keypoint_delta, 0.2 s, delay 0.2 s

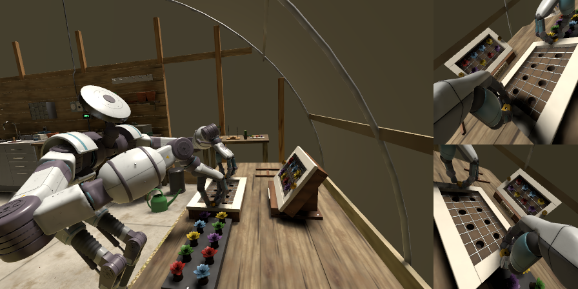R -40 361 754, -1 100 0, 95 1 30, 16, tips 19 40 153, 34 77 154, 9 76 153. L 28 359 1072, 0 100 1, -77 0 64, 15, tips 23 -42 152, 33 -78 154, 8 -77 154. Base. Camera 445, -1 18 98, 100 6 0

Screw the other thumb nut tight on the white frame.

R500499503516500518487499481t505513497i498494498m500495498 L501498500523500496478500501t499487496i499506498m500507497 B500500500
